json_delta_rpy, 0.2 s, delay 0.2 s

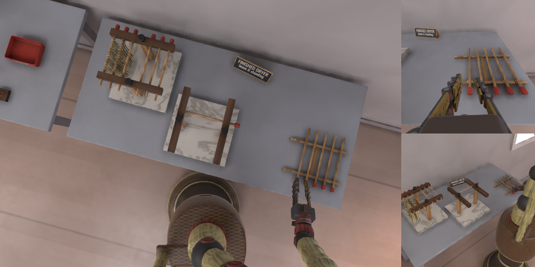R 253 -457 98, 77 -21 -61, -25 -97 1, 35. Base. Camera 407 22 1412, 7 0 -100, -2 -100 0

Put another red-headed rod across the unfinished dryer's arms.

{}
